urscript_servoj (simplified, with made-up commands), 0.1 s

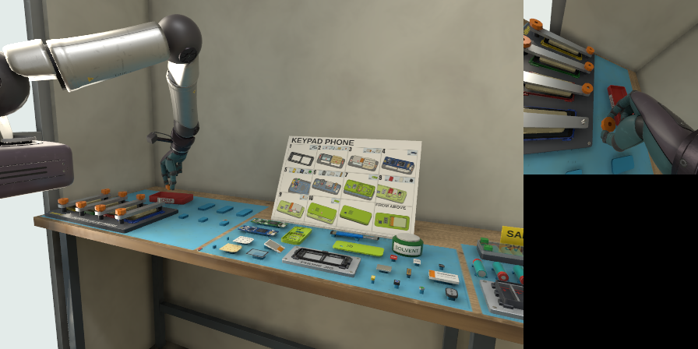R joints 35 72 53 85 -29 29 -55, 608 90 893, 0 -1 -100, 44 90 -1, 13, tips 15 27 124, 15 66 126, 7 45 63, -10 43 56, -22 42 51. Torso joints 765. Base. Camera -267 -685 1130, 89 43 -17, 44 -90 2
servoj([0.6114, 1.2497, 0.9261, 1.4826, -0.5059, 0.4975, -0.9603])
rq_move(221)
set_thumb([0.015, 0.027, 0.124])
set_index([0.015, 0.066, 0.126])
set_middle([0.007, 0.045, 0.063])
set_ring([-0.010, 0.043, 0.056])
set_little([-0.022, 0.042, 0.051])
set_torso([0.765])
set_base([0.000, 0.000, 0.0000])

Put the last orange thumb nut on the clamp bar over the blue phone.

servoj([0.6261, 1.3784, 1.0667, 1.3746, -0.5523, 0.8310, -1.3240])
rq_move(255)
set_thumb([0.016, 0.044, 0.120])
set_index([0.018, 0.049, 0.120])
set_base([0.000, 0.000, -0.0006])
